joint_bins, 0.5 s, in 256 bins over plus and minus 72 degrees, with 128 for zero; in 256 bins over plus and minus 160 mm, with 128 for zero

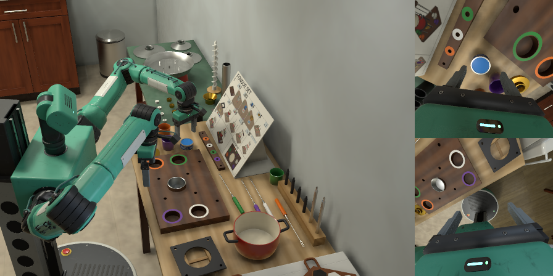R joints 147 36 -103 108 -41 98 -111, 402 -134 300, 0 0 -100, 0 -100 0, 110. L joints 130 71 -117 115 106 -95 -3, 478 394 83, 0 -1 -100, -70 -71 1, 80. Torso joints 389. Base. Camera 623 -1348 1309, -2 81 -58, 100 4 2

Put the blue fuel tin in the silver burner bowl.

128 128 128 128 128 128 128 255 128 129 128 127 128 127 125 186 128 128 128 128
